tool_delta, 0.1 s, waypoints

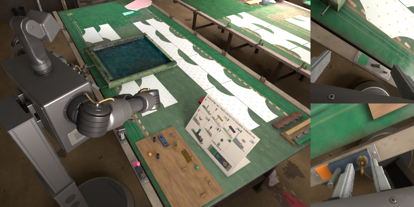R -221 1129 862, 0 100 0, 32 0 -95, 30. L -463 1021 1230, 47 85 24, 71 -20 -67, 110. Base. Camera 1960, 0 70 71, 100 1 0

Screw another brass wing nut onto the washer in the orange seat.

R500500515500500502499 L501500500 B499500500
